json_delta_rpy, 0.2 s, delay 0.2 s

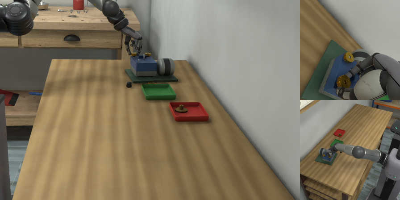R 193 -596 92, 1 0 -100, -6 -100 0, 10, tips 13 24 104, 13 56 105, 6 38 53, -8 35 48. Base. Camera -1633 -618 549, 94 -3 -34, -1 -100 4

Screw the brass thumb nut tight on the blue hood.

{"arm": {"position": {"x": 0.0, "y": -0.1, "z": -0.6}, "rotation": {"roll": 0.2, "pitch": 0.0, "yaw": -19.9}, "grip": 0.00}}
